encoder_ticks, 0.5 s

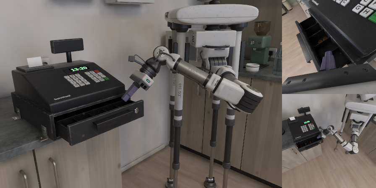R joints -9 79 67 125 118 81 -42, 549 -436 997, 26 -67 -70, -93 -36 0, 0. Torso joints 575. Camera 1446 -362 1298, -95 -1 -30, -1 100 -2
1945,2947,2814,3473,3385,2967,1575,0,575

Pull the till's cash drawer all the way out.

1854,2904,2838,3490,3394,2938,1627,0,575
